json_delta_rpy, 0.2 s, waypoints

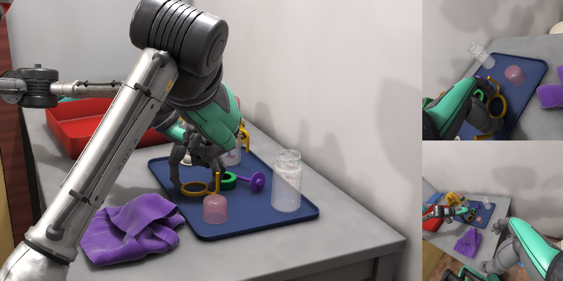R 404 -278 293, -30 69 -67, 95 12 -30, 73, tips 15 3 125, 24 90 125, 6 91 125, -10 40 66, -21 39 60. L 564 67 31, 2 -2 -100, -90 43 -2, 53, tips 15 -9 124, 23 -77 125, 6 -77 125, -10 -40 63, -21 -39 57. Base. Camera 217 -855 530, 35 86 -38, 93 -38 1

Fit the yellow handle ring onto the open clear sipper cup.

{"right": {"position": {"x": 27.0, "y": 33.6, "z": -7.5}, "rotation": {"roll": 7.1, "pitch": 0.9, "yaw": 0.4}, "thumb": {"thumb_x": 0.1, "thumb_y": 0.2, "thumb_z": -0.1}, "index": {"index_x": -0.1, "index_y": -0.6, "index_z": 0.0}, "middle": {"middle_x": 0.0, "middle_y": 0.1, "middle_z": 0.0}, "ring": {"ring_x": 0.0, "ring_y": 0.0, "ring_z": -0.4}, "little": {"little_x": 0.3, "little_y": -0.1, "little_z": 0.3}}, "left": {"position": {"x": 1.4, "y": 0.7, "z": 26.1}, "rotation": {"roll": -6.7, "pitch": -3.7, "yaw": -0.8}, "grip": 0.40, "thumb": {"thumb_x": 0.2, "thumb_y": -7.7, "thumb_z": -0.5}, "index": {"index_x": -0.5, "index_y": 4.6, "index_z": -0.6}, "middle": {"middle_x": 0.0, "middle_y": 3.8, "middle_z": -0.8}, "ring": {"ring_x": 0.0, "ring_y": 0.0, "ring_z": -2.3}, "little": {"little_x": 0.5, "little_y": -0.5, "little_z": -1.6}}, "base": {"forward": 0.0, "left": -0.1, "turn_left": 0.0}}
